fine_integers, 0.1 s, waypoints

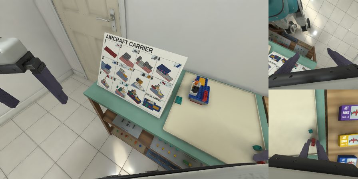R 148 -487 26, 0 0 -100, -76 -66 0, 28. L 340 250 243, 0 0 -100, 0 100 0, 128. Base. Camera 146 -7 496, 64 -6 -77, -9 -100 0
14785,-48690,2585,-28574,13030,78,2841,33964,25033,24346,-22,31409,-5,12800,0,0,0

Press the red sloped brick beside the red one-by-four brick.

14796,-48742,2656,-28493,13138,-44,41,33973,25021,24366,-23,31408,-8,12800,-1,0,1
